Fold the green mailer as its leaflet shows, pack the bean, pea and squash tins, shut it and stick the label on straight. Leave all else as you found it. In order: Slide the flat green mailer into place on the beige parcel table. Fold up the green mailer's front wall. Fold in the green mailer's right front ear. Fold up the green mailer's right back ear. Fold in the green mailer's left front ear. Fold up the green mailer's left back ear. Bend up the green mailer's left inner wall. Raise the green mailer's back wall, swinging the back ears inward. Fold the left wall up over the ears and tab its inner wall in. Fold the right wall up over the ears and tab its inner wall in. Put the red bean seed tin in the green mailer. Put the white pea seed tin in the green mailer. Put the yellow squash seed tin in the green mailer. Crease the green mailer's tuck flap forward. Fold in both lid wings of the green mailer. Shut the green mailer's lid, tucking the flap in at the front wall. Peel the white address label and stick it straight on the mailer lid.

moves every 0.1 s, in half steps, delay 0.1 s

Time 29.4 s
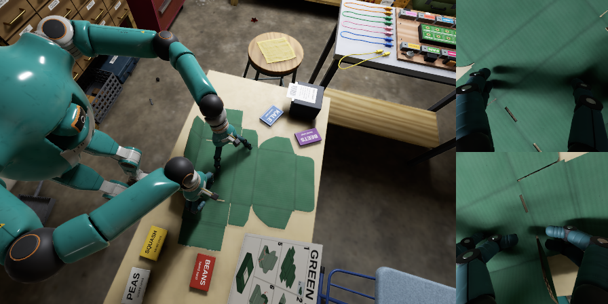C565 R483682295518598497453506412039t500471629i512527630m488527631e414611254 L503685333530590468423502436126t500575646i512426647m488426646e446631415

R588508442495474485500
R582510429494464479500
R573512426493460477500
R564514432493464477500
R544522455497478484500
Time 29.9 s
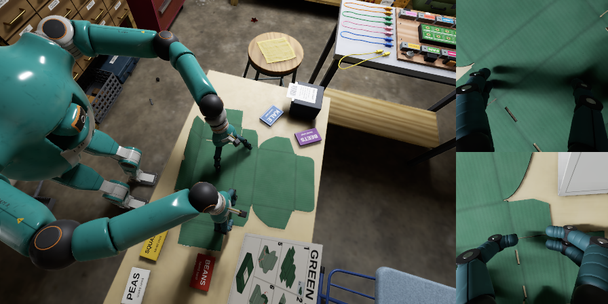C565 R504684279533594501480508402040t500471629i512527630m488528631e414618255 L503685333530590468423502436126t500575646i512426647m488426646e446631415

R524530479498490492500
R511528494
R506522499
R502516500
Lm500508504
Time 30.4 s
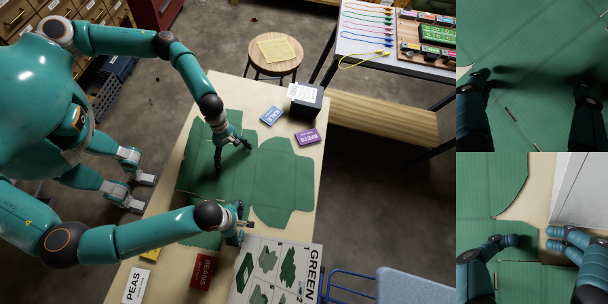C565 R508689275539592503487508401039t500471629i512527630m488528630e414622256 L503685333530590468423502436126t500575646i512426647m488426646e446631415

Lt500497501
hold
R503510504m500501502 Lm500508503
R504510509
R505510515
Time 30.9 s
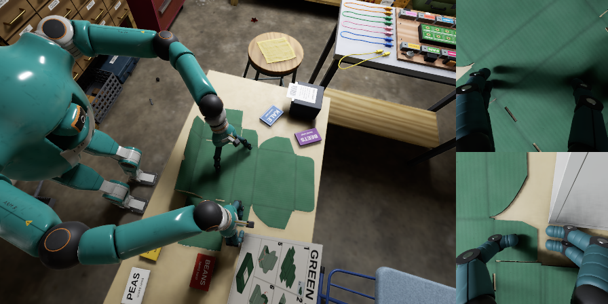C565 R508689275539592502487508401039t500471629i512527630m488528629e415622256 L503685333530590468423503436126t500575646i512426647m488426647e446631415

R506510521
R507510523
R506510519m500500502
R505510515 Lm500507502
R504504511m500500502
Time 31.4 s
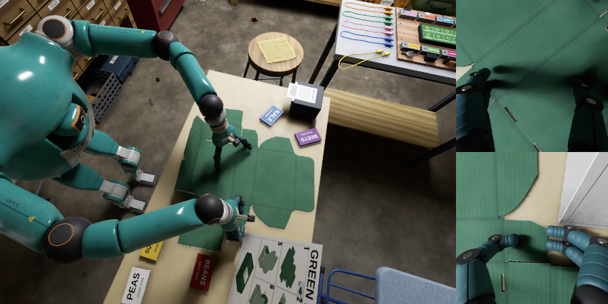C565 R509689279539592502487508401040t500471629i512527630m488529630e416622258 L503685333530590468423503436126t500575646i512426647m488426647e446631415

R504496511502498502500m500499502 Lt500496501
R504486511
R507476513m500495500 Lt500496502
R508468521
R508466529m500492498
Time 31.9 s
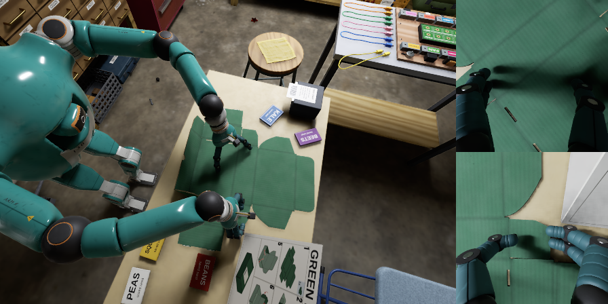C565 R509685280538592502488508401042t500471629i512527630m488533633e416619259 L503685333530590468423502436126t500575646i512426647m488426646e446631415

R509468533m500490497 Lt500495502
R508474531m500487496 Lm500508503
R504492509506498499500m500485495 Lt500496502
R499510486512496498500m500484494
R495532466516494499500m500485495 Lt500496501
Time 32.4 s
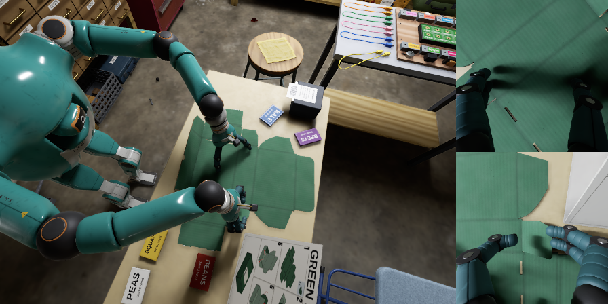C565 R510678283539592504489509401042t500471629i512527630m488532632e416617257 L503685333530590467423502436126t500574646i512426647m488426646e446631415

R494544460516494499500m500488496 Lt500497501
R498546468514496497500m500501500
R502540491510496498500m500506502 Lt500497501
R505520515m500507503
R508496531m500505502
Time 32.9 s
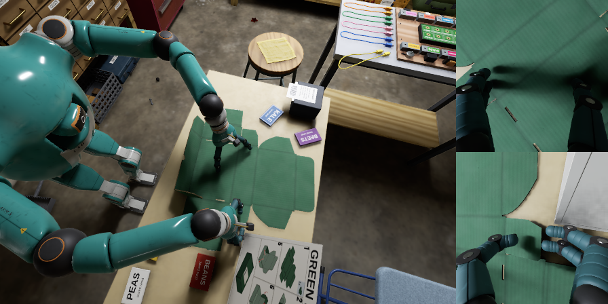C565 R508687277540590516494521402038t500471629i512527630m488524629e413624253 L503685333530590468423502436126t500575646i512426647m488426646e446631415

R510476539498502502500e514474522
R512464551495502503500 Lt500498501
R514460562492502502500
R516466568494502501500i500495500m500495499 Lt500498501
R515482577i500494501
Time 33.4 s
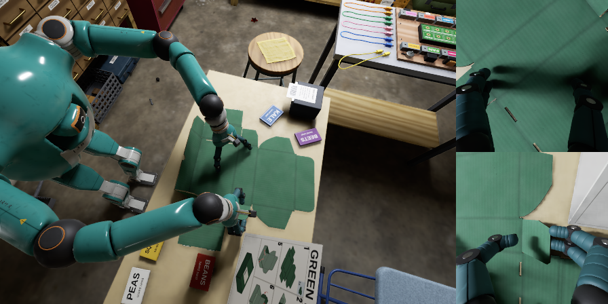C565 R510679285540591511491516402044t500471629i512532630m488532631e415617257 L503685333530590468423502436126t500575646i512426647m488426646e446632415

R515500577i500494502m500495499
R516508568504498501500m500498500
R514514562510496500500
R510528553512496500500i500501500m500499500
R510536543510496498500i500502500m500499500
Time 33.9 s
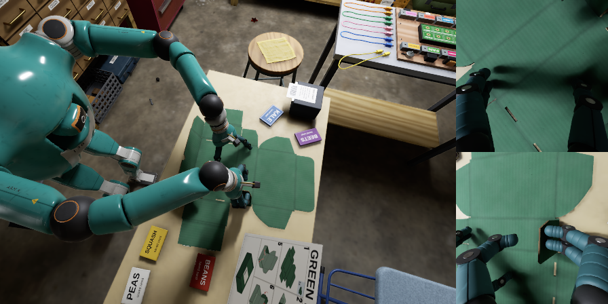C565 R513677305539591515493520402039t500471629i512526631m488528631e421618270 L503685333530590468423503436126t500575646i512426647m488426647e446632415

R508536529
R506534519504498499500 Lt500498500
R506532511
R505526507
R504504497 Lt500498501
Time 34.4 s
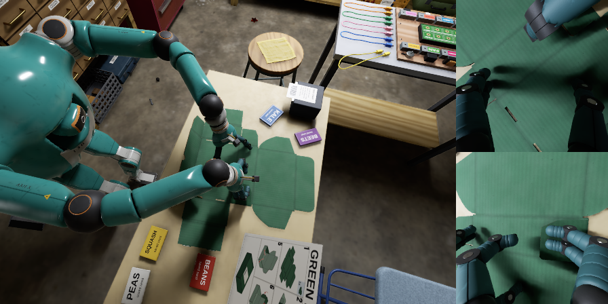C565 R514685311540589520495524403039t500471629i512528631m488527630e421623273 L503685333530590468423503436126t500575645i512426647m488426647e446631415

R502484487498500502500
R500464471494502501500m500501501 Lt500497502m500507503
R498454458492504502500 Lt500496502
R493464442490506502500
R486478438489506504500
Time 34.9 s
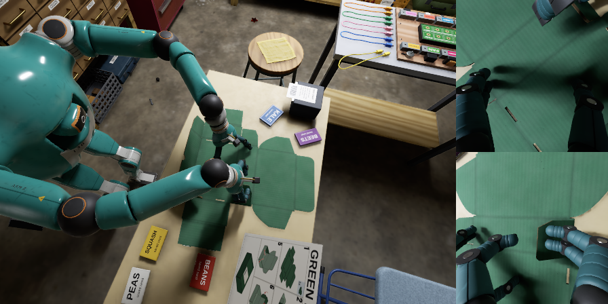C565 R513677305540590515493519402039t500471629i512528631m488527631e420617268 L503685333530590468423503436126t500575646i512426647m488426647e446631415

R466496452489504508500
R449504471492502512500
R447510490492502522500
R454510505494502532500
R460510514493502538500
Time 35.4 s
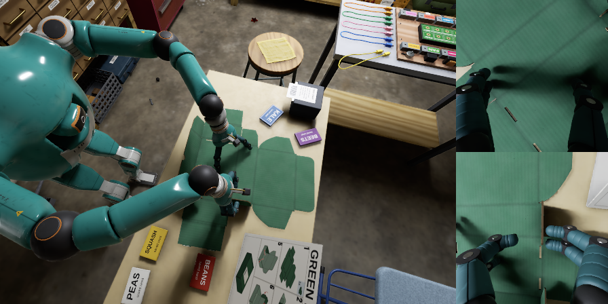C565 R501676296529596506488509401039t500471629i512528631m488527631e417612262 L503685333530590468423502436126t500575646i512426647m488426647e446632415

R462510514493502538500
R468508512494502532500
R475508509495502525500
R487506505497502515500
hold
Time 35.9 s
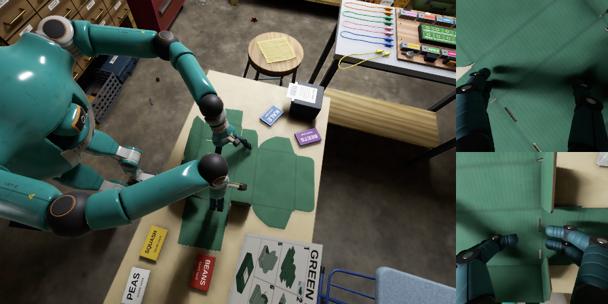C565 R491677299501600500485500401039t500471629i512528631m488527631e421613271 L503685333530590468423503436126t500575646i512426647m488426647e446631415

R504504499498500502500
hold
hold
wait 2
R504506499
R504508501
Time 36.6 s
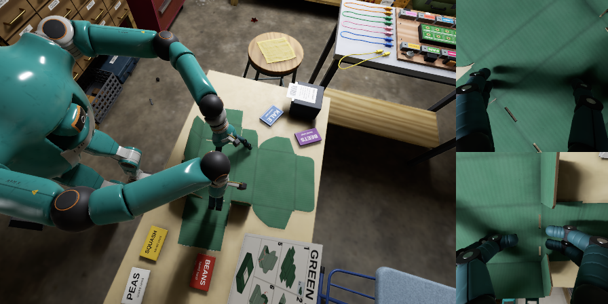C565 R490677299500600499485499401039t500471629i512528631m488527631e421613272 L503685333530590468423503436126t500575646i512426647m488426647e446631415

hold
hold
hold
R504506499t500494503i500508505m500508505 L501506504t500491500i500509500m500511500
R504510499t500490510i500517516m500517516 L501474504t500488500i500512500m500513500
R504512499t500486515 L500436502t500488500i500511500
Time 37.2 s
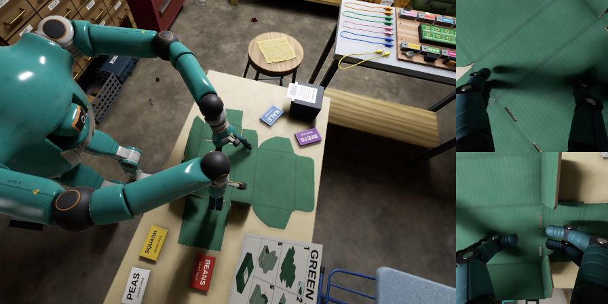C565 R491679299500600499485499401046t500468631i512532634m488531634e421614273 L503685334529591469423502436123t500570646i512431647m488430647e446630415

R500508500i500509509 L495410505498496500500t500492499i500511499m500511499
R498510500 L477424517497476507500t500493500i500511500m500511500
R500512500t500498502 L461448530494454511500t500494500i500511500m500511500
R502512500 L450476538493440514500t500494500i500512500m500512500
R502510500t500499500 L445494543493434516500t500493500i500512496m500512496
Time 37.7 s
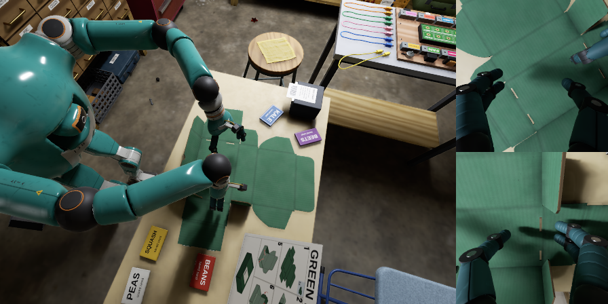C565 R491681299500600499485499401072t500456646i512545647m488545647e421615273 L498667338531591472439496421091t500557646i512449647m488449647e446622422

R500510500t500499500 L443504544493432518500t500493500i500512492m500512492
R500510500 L443504544493430518500t500492500i500513485m500513485
R500510500 L443504544493430518500t500491497i500511488m500511488e492492532
R500512500 L445504543491432518500t500491493i500509492m500508492
R500512500 L445502543491432518500t500491490i500503497m500503497
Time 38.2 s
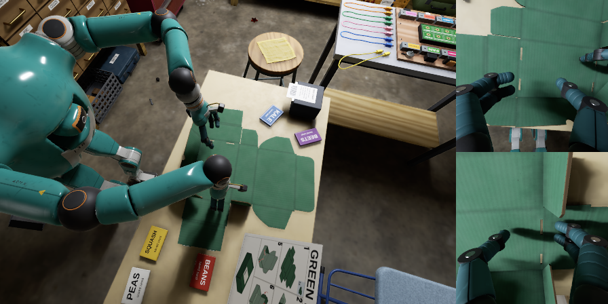C565 R491683299500600499485499401073t500455646i512544647m488545647e421616273 L482667350530594485499484401059t500545644i512469632m488469632e444620431

R500512500 L443504544493430518500t500487486i500502499m500502499
R500512500 L445502543493430518500t500489490
R500516500 L447504543493432518500t500487497i500507498m500507498
R500520500 L453512540493436516500t500506505i500501500m500501500
R500524500 L464520534493444516500t500504500
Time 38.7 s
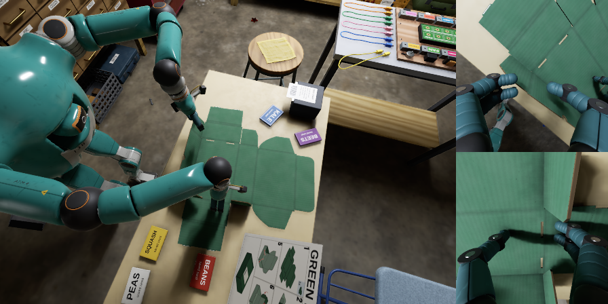C565 R491686299500600499484499401073t500455646i512545647m488545646e421618274 L467668362522597494559482421036t500527631i512474630m488474630e441621439

R500528500502500502500 L490532520496464511500t500502497
R500532500 L513542504
L524546495t500497498
Rm500498501 L526546495t500498499
L526546495500500500500
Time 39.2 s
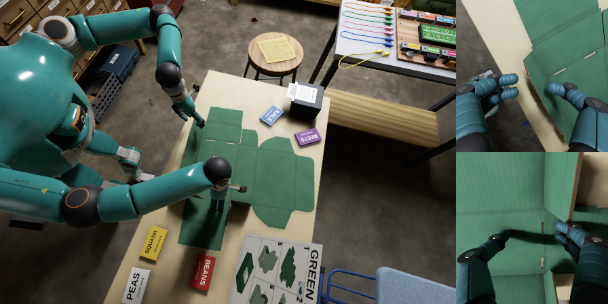C565 R491686299500600499484499401073t500455645i512545646m488545646e422618274 L467677365517598496576485436040t500530630i512473631m488473631e440627440

Ri500498501 L526544495
L523540493
Rt500499501 L522536496
Rm500497501 L514522497
hold
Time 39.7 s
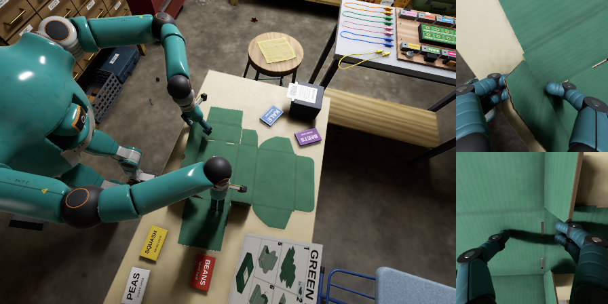C565 R491686299500600499484499401073t500455645i512545646m488545646e422618274 L472688364517599496576485437039t500529629i512473631m488473631e440632438

L504502499
Ri500498501
Rt500499500m500497501
Rm500497502
L506502499
Rt500499501i500497502m500497502
Ri500497501 L505502497
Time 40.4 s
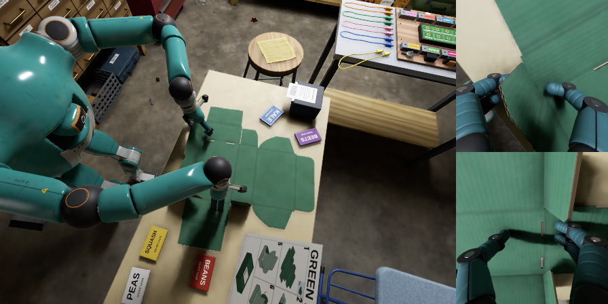C565 R491686299500600499484499401073t500455645i512545647m488545647e422618275 L472688364517598496576484437039t500529629i512473631m488473631e440632438

hold
Rm500497501
hold
L508500500500504500500
L518494498502510500500
L527488493506526499500
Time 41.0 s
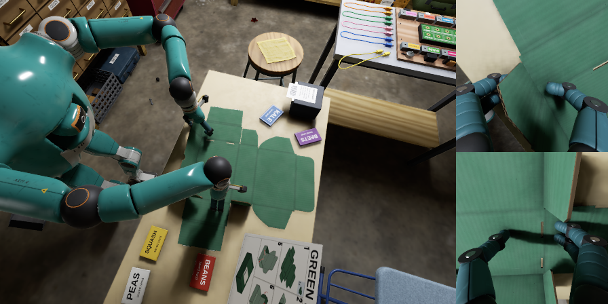C565 R491686299500600499484499401073t500455646i512544647m488544647e422618275 L473688364517598496575484436039t500529629i512473631m488473631e440632438

L532486486510548500500
L534482475510560500500
Rt500499500i500498500 L533482463510562498500
L529484451510560498500
L519486443510560498500i500501499
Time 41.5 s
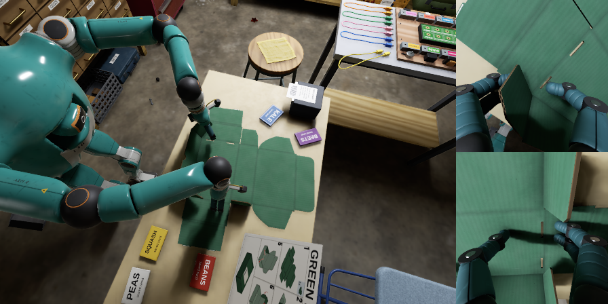C565 R491686299500600499484499401073t500455646i512544647m488544647e422618275 L481683358517599496537490408040t500529629i512471631m488473631e444628428

L506490440510560498500
Rt500499500m500497501 L494498440510558498500
L483504442510548498500
L475510446506532499500m500502499
L473512454502518500500
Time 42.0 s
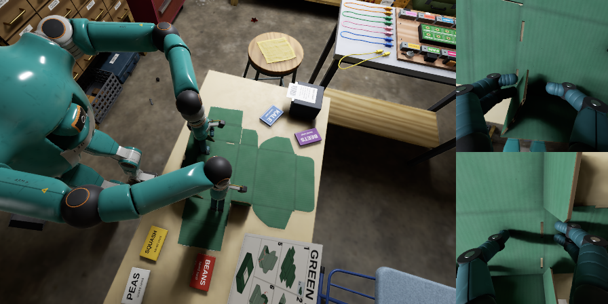C565 R491686299500600499484499401073t500454645i512544647m488544647e422618275 L479681343517599497488499401041t500529629i512472630m488470631e446626415

L475512468m500503498
L480512482
L483514487m500503499
L495508495
Rm500497501 L514500507500500500500
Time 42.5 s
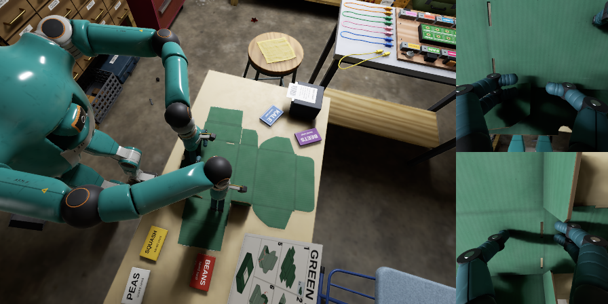C565 R491686299500600499484499401073t500454645i512544647m488544647e422618275 L473684336517598496483499401039t500529629i512472630m488473630e446628411

L531492524500496500500
Rt500500501 L541488541498490500500
L541490553496476501500m500500501
L536496560493456504500m500499501e495492548
L543500551493452504500
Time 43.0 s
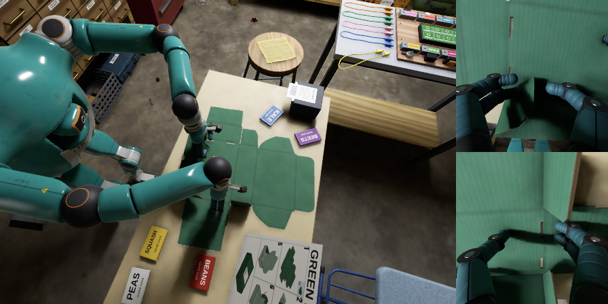C565 R491686299500600499484499401073t500454646i512544647m488544646e422618274 L480681346517598496496497400039t500529629i512472630m488474630e446626420

L566502526494466501500m500499500
L587504509498488498500m500499500
L601506505499506494500
L603510516499520486500
Ri500499500 L602514533498532480500
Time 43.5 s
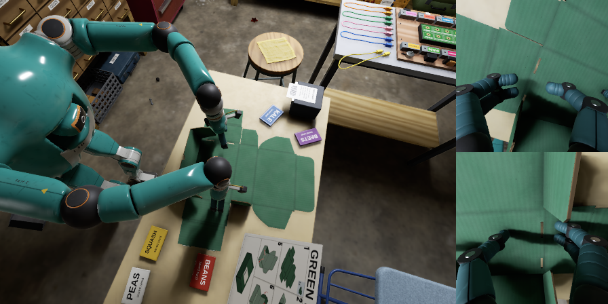C565 R491686299500600499484499401073t500454646i512544647m488544646e422618274 L500681352519598495512492401039t500529629i512472630m488473631e446626416

L598516542497538476500
L592516543497536476500
L572520533498528482500
L542528518498516488500
L519532504499508494500
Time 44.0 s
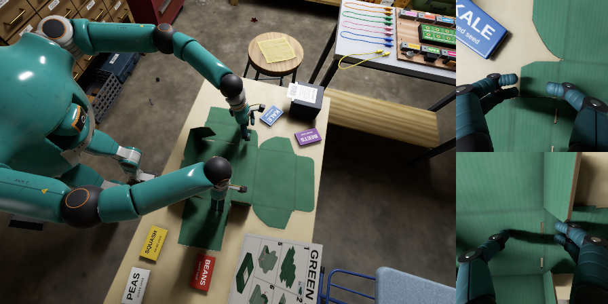C565 R491686299500600499484499401073t500455646i512544646m488545646e422618274 L522685362534593486482491402039t500529629i512472630m488473631e446629419

Rm500497501 L508528500
L504518497
hold
Lm500499501
hold
Lm500499502
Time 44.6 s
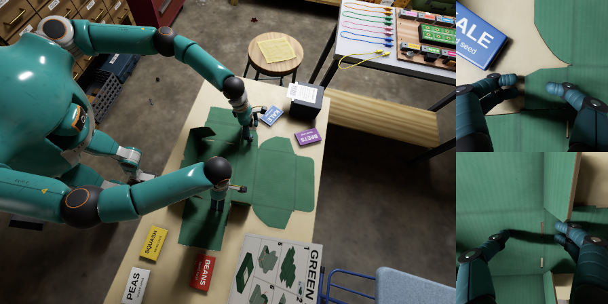C565 R491686299500600499484499401073t500455646i512544646m488545646e422618274 L524688362536592485480491402039t500529629i512472630m488473629e445630418

L501510496
Ri500498501 L500510490m500498502
Rt500500499 L498510482
L498510478m500499502
L500512480
Rt500500501 L500512482m500500502
